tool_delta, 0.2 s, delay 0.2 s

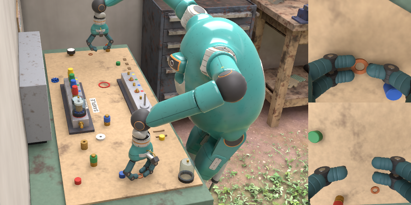R -238 890 1966, 0 100 0, -96 0 -27, 32, tips 0 -25 130, 12 24 131, -12 24 131. L -6 965 1092, 0 100 0, -78 0 -62, 14, tips 0 18 129, 12 -14 131, -12 -14 131. Base. Camera 973, 2 52 85, 100 -5 0

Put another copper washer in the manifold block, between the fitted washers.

R403532517500499500501t500500500i500500500m500500500 L500500501500500500486t500498499i500502499m500502499
